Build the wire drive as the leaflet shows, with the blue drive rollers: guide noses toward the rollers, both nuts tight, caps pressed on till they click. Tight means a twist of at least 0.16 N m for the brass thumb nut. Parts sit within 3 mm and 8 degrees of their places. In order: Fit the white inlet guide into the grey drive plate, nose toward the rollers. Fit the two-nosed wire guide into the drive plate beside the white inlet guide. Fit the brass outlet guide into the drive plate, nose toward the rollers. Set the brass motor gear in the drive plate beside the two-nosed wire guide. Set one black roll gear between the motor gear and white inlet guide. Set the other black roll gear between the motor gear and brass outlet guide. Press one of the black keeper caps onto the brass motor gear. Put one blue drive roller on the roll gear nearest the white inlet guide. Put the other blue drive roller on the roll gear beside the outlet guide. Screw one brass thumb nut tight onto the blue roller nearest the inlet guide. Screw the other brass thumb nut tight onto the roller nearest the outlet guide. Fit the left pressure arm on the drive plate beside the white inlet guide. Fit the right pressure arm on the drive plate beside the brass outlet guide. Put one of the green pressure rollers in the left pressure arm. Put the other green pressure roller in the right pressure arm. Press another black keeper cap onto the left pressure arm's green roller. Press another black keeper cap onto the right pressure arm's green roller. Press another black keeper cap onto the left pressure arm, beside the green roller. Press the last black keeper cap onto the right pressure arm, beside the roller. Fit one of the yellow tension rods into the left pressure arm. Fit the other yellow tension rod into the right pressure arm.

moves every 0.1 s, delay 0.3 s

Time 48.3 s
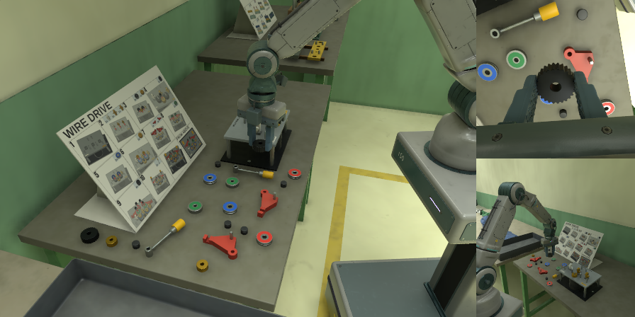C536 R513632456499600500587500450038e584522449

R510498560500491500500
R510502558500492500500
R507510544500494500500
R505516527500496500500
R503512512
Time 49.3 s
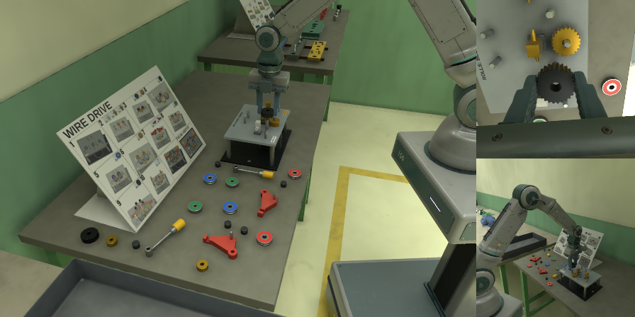C536 R520635497500600500595501470038e586525469

R499504500
R499505499
R499504499
R500504499
R500504500
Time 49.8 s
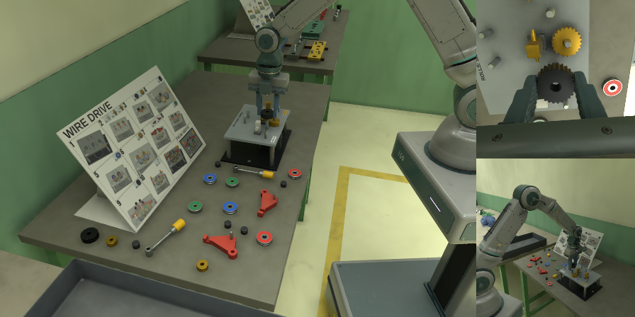C536 R520636496500600500595500470038e585525469

R501505500
R501505500
R500505500
R500504500
R500504500
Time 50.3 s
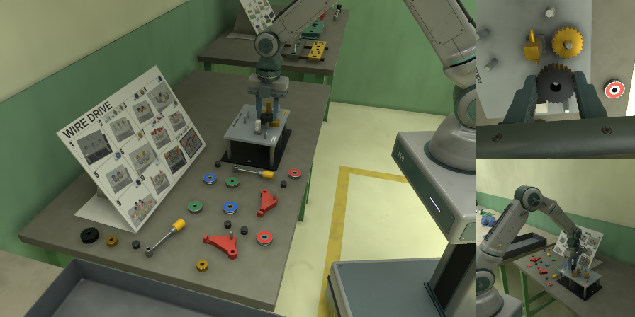C536 R520639496500600500595500470038e584527470

R500505500
R500505500
R500505500
R500504500
R500504500
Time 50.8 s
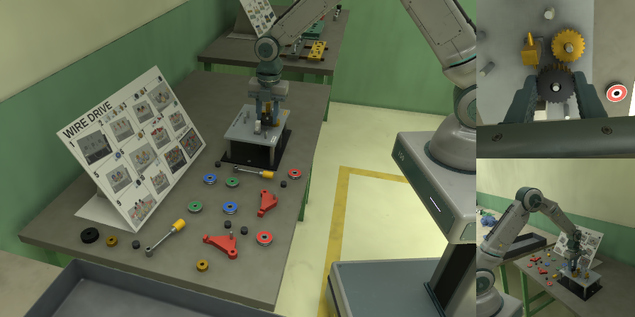C536 R520642496500600500595500470038e583528470

R500505500
R500505500
R500505500
R500505500
R500504500
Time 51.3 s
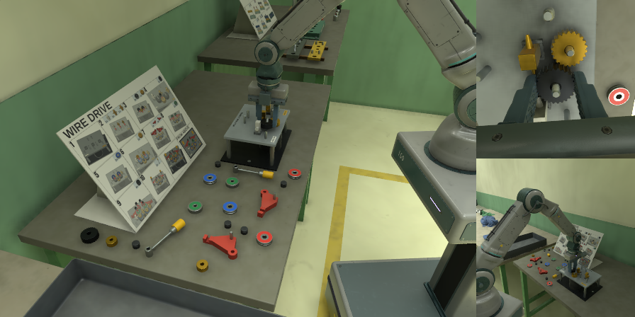C536 R520645496500600500595500470038e582529471

R500504500
hold
R500499500
hold
hold
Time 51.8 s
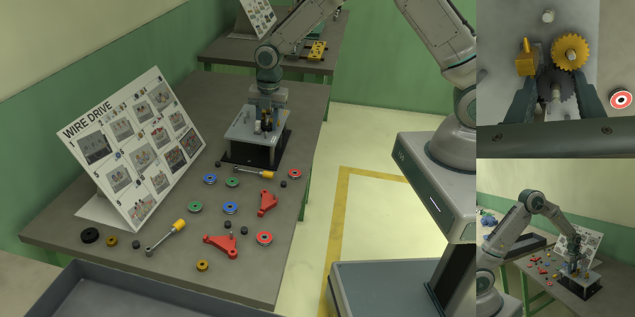C536 R520647496499600500595501470038e581530471

hold
hold
R500500500
R500500500500500500514
R500500500500500500506
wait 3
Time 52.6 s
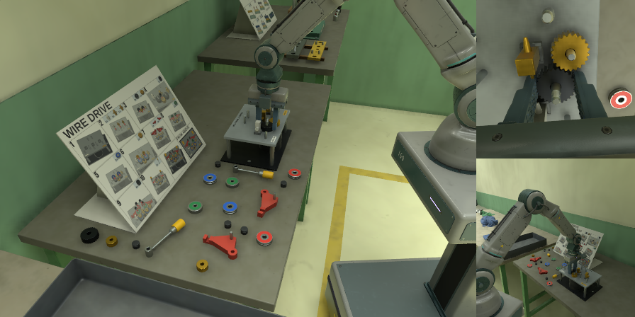C536 R520647496500600500595500470040e581530471

hold
R500499500
R500493500e500493500
R500485500e500484500
R500478500e500478500
R500476500e501477499
R500477500e501478499
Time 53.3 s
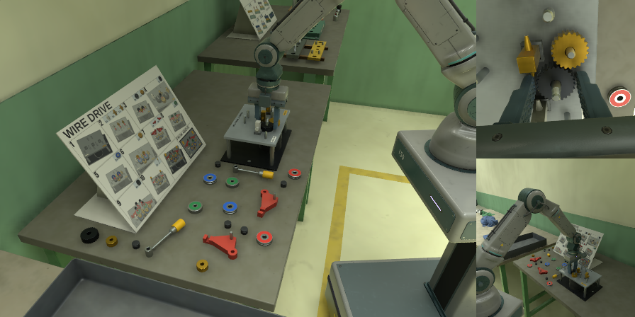C536 R520645496500600500595500470044e581529471

R500482500e499480500
R500490500e499487501
hold
R500500500
hold
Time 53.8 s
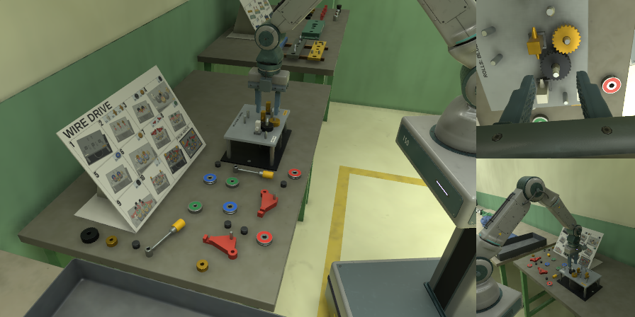C536 R520633496499600500595501470044e581517471

hold
R499499498500502500500
R494499486501509500500
R487500471502517501500
R480500456503529501500
